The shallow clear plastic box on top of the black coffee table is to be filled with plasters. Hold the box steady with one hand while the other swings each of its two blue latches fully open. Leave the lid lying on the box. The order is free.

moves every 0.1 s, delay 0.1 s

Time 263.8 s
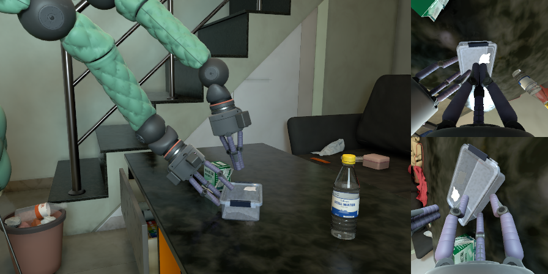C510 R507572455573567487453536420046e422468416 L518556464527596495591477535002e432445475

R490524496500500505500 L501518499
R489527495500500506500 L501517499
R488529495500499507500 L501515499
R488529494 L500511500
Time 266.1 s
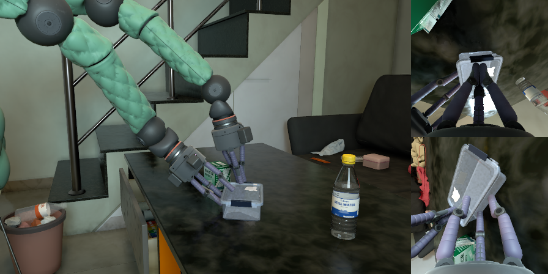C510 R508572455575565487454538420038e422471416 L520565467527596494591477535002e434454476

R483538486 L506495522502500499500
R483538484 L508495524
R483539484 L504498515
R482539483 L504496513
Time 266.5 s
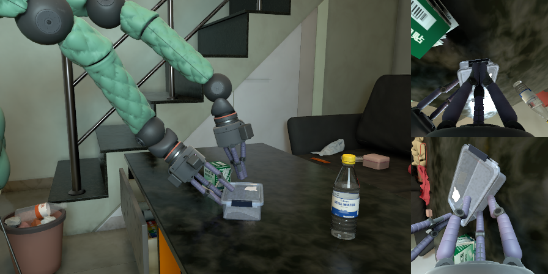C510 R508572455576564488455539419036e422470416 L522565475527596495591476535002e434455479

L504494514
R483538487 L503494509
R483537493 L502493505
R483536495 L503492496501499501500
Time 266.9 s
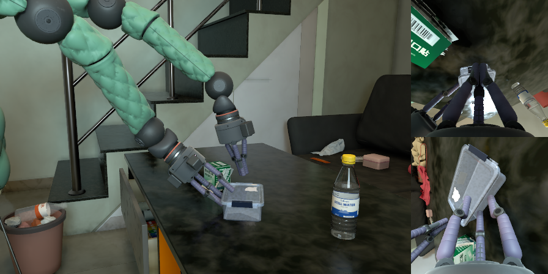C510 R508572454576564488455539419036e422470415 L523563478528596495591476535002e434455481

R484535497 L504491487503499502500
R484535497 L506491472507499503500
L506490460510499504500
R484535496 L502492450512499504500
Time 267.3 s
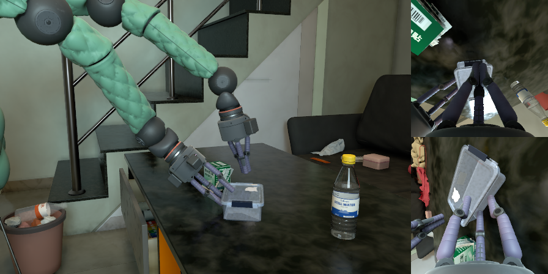C510 R508572454575565487453538420036e422470416 L524560472526597500591476534002e435454477

R484535497 L496495447513498505500
L488499448512498504500
L483502452511498504500
R484535496 L479505460508499503500
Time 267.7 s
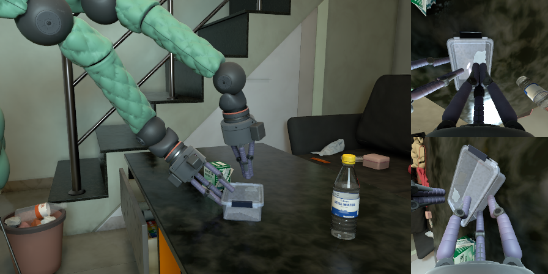C510 R508571454575565486453538420036e422471416 L522559455521597514591476533002e437455463

L479506470505500502500
L483510481503500502500
L488512490
R483535496 L494514495
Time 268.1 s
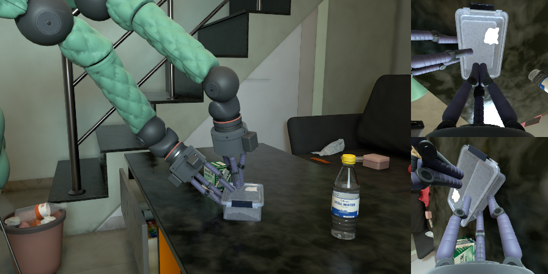C510 R508571454575565486453538420036e422471416 L515561445518596521592476532002e435454454

L497514498
L499512500
L501508501
hold
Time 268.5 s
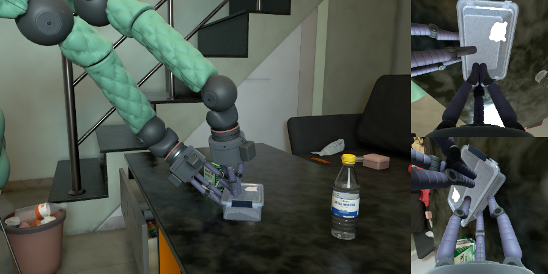C510 R508571454575565486453538420036e422471416 L514566444518596521592476532002e436458453

L500502500
hold
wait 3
Le504497501
hold
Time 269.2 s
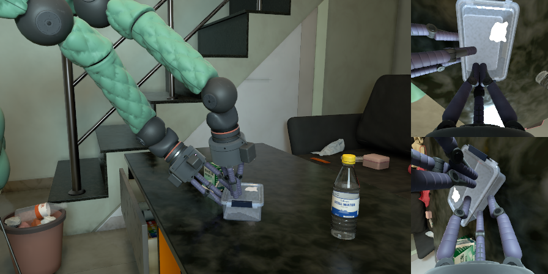C510 R508571454575565487453538420036e422471416 L514566444518596521592476532002e436458453

R484535495 L501499499
L501497498500499500500
R484535494 L501496495
R484534494 L500496492
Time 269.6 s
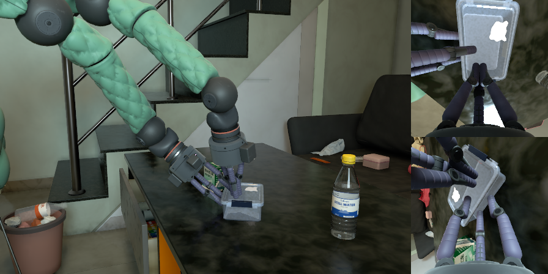C510 R508571455575565487453538420036e422471416 L514566444518596521592476532002e437457453

L500497491
R485534493 L499498491
L499500492
R485534494 L499501492
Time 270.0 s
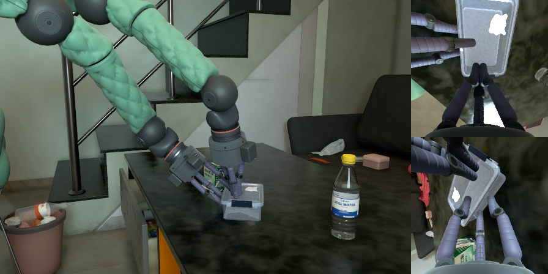C510 R508571455575565487453538420035e422470416 L514565441518596522591476533002e436456452

R485533495 L498502490
R485533497499499510490 L497502488
R485532498 L496502485
R485532500 L495503481
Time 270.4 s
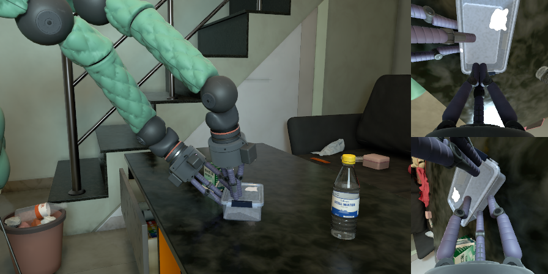C510 R508571455575565486453538420035e422470416 L514565439518596523591475533002e436457450

R485531501500498509500 L494504477
R485531502 L493505479
R486530501 L497501485
R486530501 L496501487
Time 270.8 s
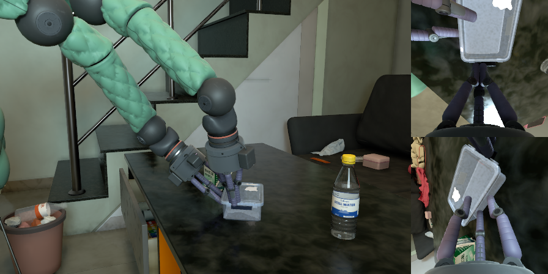C510 R508571455575565486453537420034e422471417 L512566432518596522591476532002e436457447

R486531498 L497496490
R485533493500498509490 L498488494
R485534491 L498483495
R485535489 L500482499
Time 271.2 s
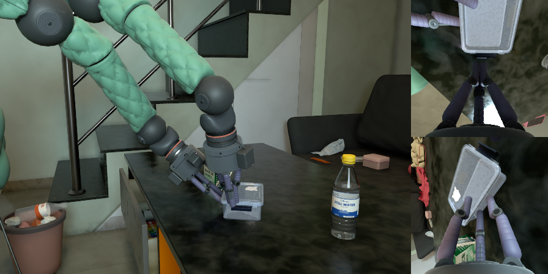C510 R508571456575565487453538420032e422471417 L511564429518596522591476533002e435456445

R485535489 L500487500
hold
L500497500
R484536490
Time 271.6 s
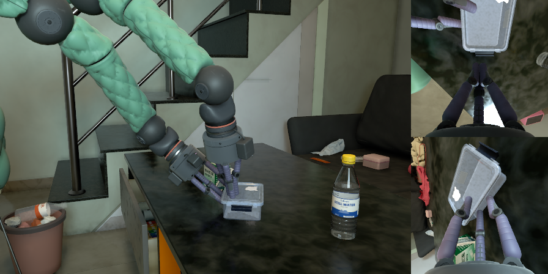C510 R508571456575565488454538420032e422470416 L511560429518596521591476533002e435452445

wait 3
R485536489 L501500501
L502501501
L502502501
hold
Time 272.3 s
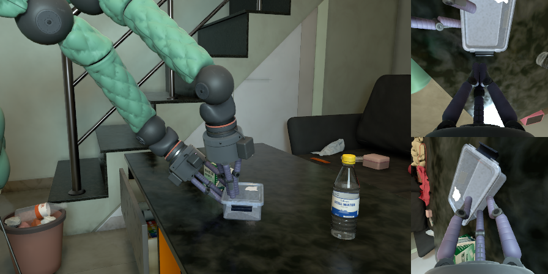C510 R508571455575565488454538420032e422470416 L511560429518596521591476533002e435453445

hold
hold
R486531491499500509534 L501495501
R487526492499500508500 L502488502
R490516494499500505500 L503477505
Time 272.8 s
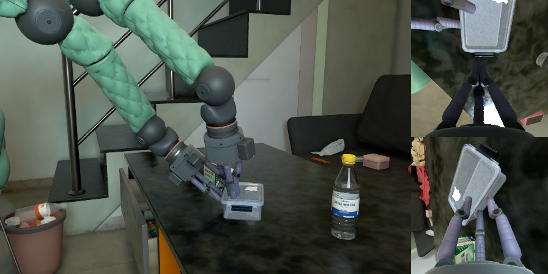C510 R508571455575565488454538420032e422470416 L512560430518596521591476533002e435452445

R492506497500500503500 L503468508500500500540
R491498499500500502500 L504458514500500500540
R493484501500500500500 L504452520500500500540
R490473502 L504448526500500500540
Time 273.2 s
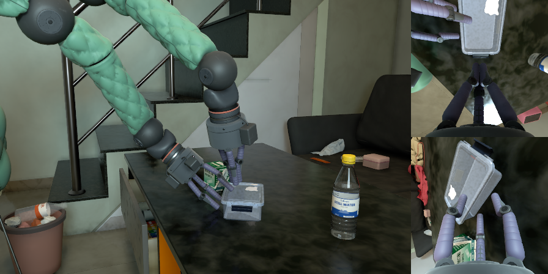C510 R506572455575565488454537419066e421468416 L513550433518596521592476532002e434442449

R482475500 L504449531500500500540
R475477493 L504451534500500500540
R471476485 L504451535500500500540
R467473477 L503455533500500500538
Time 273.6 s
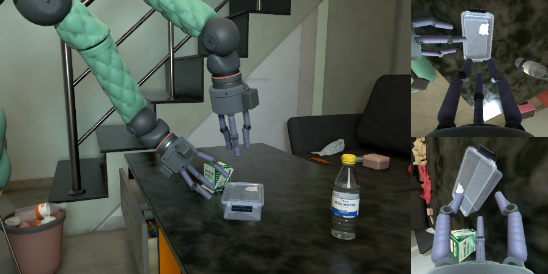C510 R500564455575565488455537419066e420456415 L515533444518596521591476532042e431430457

R467473474 L503460529
R472477477 L501471522
R480483482500501500500 L501478514
R489490489 L500488508
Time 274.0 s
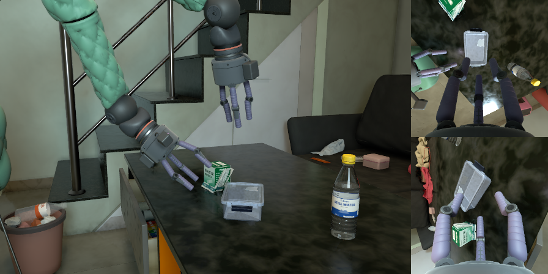C510 R490556448575565488455538419066e418446411 L516521452518596521591476532042e429424461

hold
hold
hold
hold
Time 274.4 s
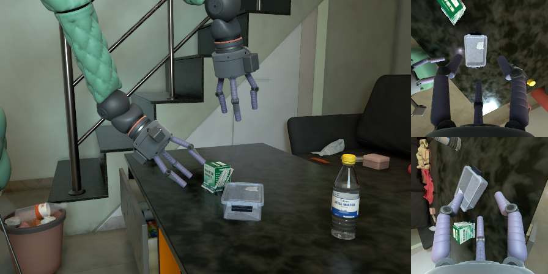C510 R488554445575565488454538420066e417442410 L517519455518596521591476532080e429422463

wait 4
L499498499
L498497498
hold
hold
hold
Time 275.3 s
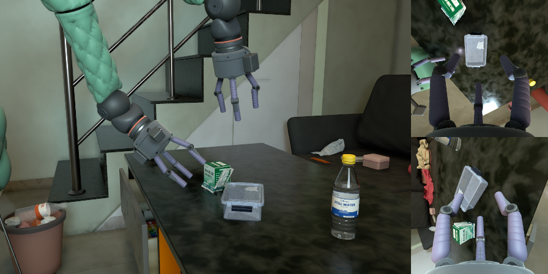C510 R488554445575565487454537420066e417442410 L516518454518596521591476532080e429422463

hold
hold
hold
hold
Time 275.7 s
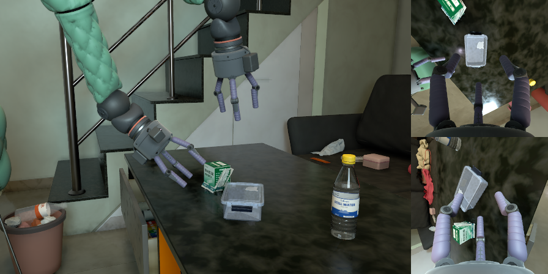C510 R488554445575565487454537420066e418442410 L516518454518596521591476532080e429422463

hold
hold
hold
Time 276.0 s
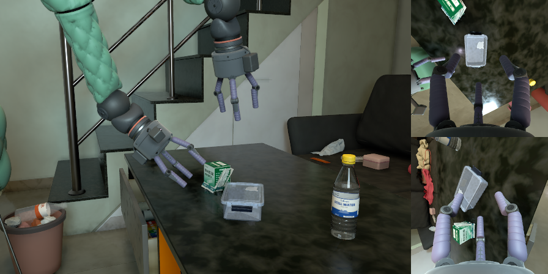C510 R488554445575565487454537420066e418442410 L516518454518596521591476532080e429422463

R499498500
done
